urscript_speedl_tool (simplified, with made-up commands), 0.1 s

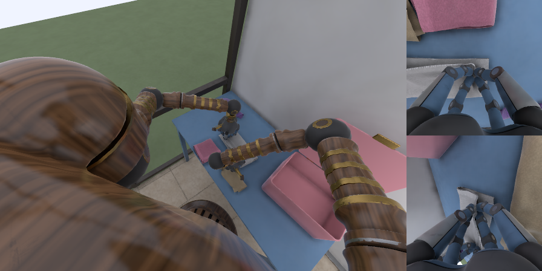R 240 849 351, 63 71 32, -77 50 40, 0, tips 0 -9 183, 16 3 181, 2 10 184, -13 -2 181. L 161 862 537, 0 100 0, -95 0 31, 7, tips 0 13 179, 16 -2 180, 0 -13 179, -14 -1 180. Base. Head 35 58. Camera 1684, 0 85 53, 100 0 0

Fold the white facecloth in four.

right: speedl(in_tool([0.000, 0.000, 0.000, 0.00, 0.00, 0.00]), a=5)
right: rq_move(255)
right: set_thumb([0.000, -0.130, 0.050])
right: set_index([0.120, 0.000, 0.040])
right: set_middle([0.000, 0.150, 0.050])
right: set_ring([-0.120, 0.000, 0.040])
left: speedl(in_tool([0.000, 0.000, 0.000, 0.00, 0.00, 0.00]), a=5)
left: rq_move(246)
left: set_thumb([0.000, 0.110, 0.030])
left: set_index([0.110, 0.000, 0.040])
left: set_middle([0.000, -0.110, 0.040])
left: set_ring([-0.120, 0.000, 0.040])
set_base([0.000, 0.000, 0.00])
set_head([0.00, 0.00])
